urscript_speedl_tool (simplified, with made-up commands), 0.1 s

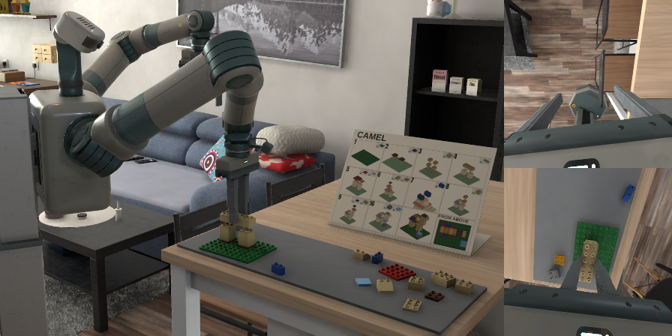R -31 565 1627, 1 100 0, -59 0 -81, 30. L -165 343 2157, 0 100 0, 86 0 -51, 128. Base. Camera 1546, 0 26 97, 100 -1 0

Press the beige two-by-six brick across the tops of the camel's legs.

right: speedl(in_tool([0.002, -0.001, 0.008, 0.00, 0.00, 0.00]), a=5)
right: rq_move(255)
left: speedl(in_tool([-0.001, 0.004, 0.000, 0.00, 0.00, 0.00]), a=5)
left: rq_move(0)
set_base([0.000, 0.000, 0.00])
